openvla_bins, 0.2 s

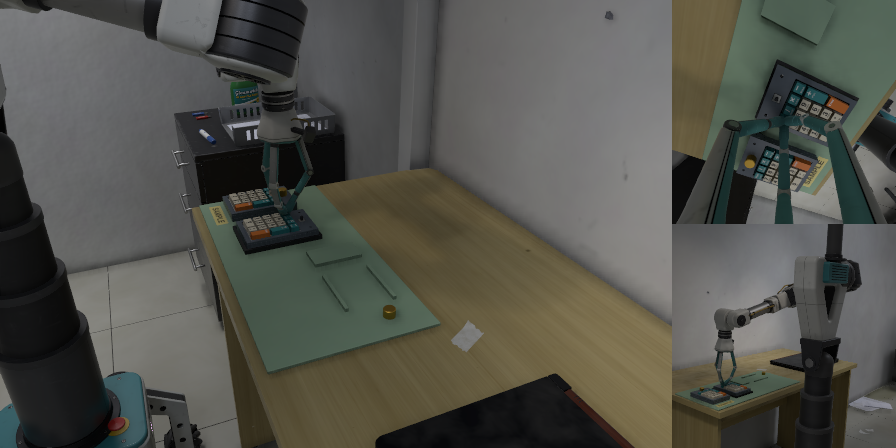R -101 -33 1094, 2 88 47, -96 14 -23, 0, tips 0 -4 200, 4 4 200, -6 4 199. Base. Camera 528, -2 -88 -47

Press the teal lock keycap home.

128 128 128 128 137 133 0 128 128 128 128 128 128 128 128 128 128 128 128
